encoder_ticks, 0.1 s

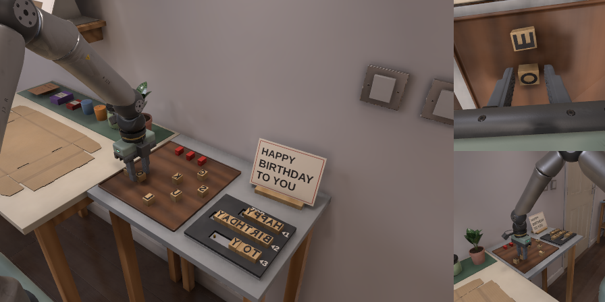R joints -32 41 -15 103 16 38 99, 527 181 27, 0 0 -100, 100 -3 0, 38. Torso joints 496. Base. Camera 15 -483 645, 68 48 -56, 58 -81 2
1686,2509,1877,3223,2226,2480,3179,38,496,0,0,2048

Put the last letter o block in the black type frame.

1686,2509,1877,3223,2226,2480,3179,0,496,0,0,2048
